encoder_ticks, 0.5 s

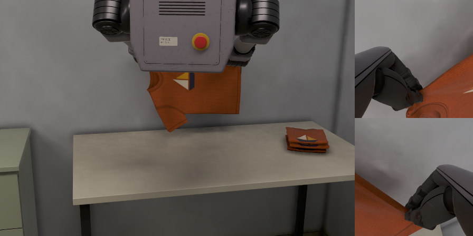R joints 58 -9 48 -11 -60 7, 790 -181 377, 17 0 -98, 98 -1 17, 0, tips 14 37 125, 21 49 125, 5 51 126, -11 47 122, -28 48 109. L joints 59 -10 46 -12 -59 8, 792 169 377, 17 0 -99, -99 0 -17, 0, tips 15 -37 125, 21 -51 126, 5 -51 126, -11 -47 122, -28 -49 110. Torso joints 618. Base. Camera -1335 -92 730, 96 8 -28, 8 -100 1
2712,1946,2590,1928,1370,2132,0,14,37,125,21,49,125,5,51,126,-11,47,122,-28,48,109,2720,1934,2569,1916,1380,2138,0,15,-37,125,21,-51,126,5,-51,126,-11,-47,122,-28,-49,110,618,0,0,2048

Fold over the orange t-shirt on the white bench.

2699,1947,2567,1925,1405,2137,0,20,70,109,19,31,116,5,40,121,-10,48,122,-28,49,109,2708,1935,2545,1912,1416,2144,0,19,-71,109,19,-31,116,5,-41,121,-10,-48,122,-29,-49,110,640,0,0,2048
